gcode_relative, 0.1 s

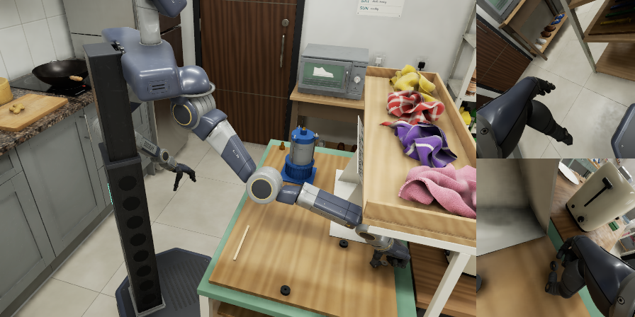R 520 -646 813, 0 0 -100, 99 -17 0, 18, tips 17 24 107, 17 70 108, 6 44 74, -10 40 66, -22 39 59. L 191 288 607, 0 0 -100, -96 -29 0, 96, tips 15 12 123, 21 -106 124, 4 -106 125, -13 -107 122, -28 -104 102. Base. Camera -230 -1092 1655, 39 75 -53, 89 -45 2

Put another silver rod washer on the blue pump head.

T1 G91 G1 X0.4 Y0.0 Z-0.5
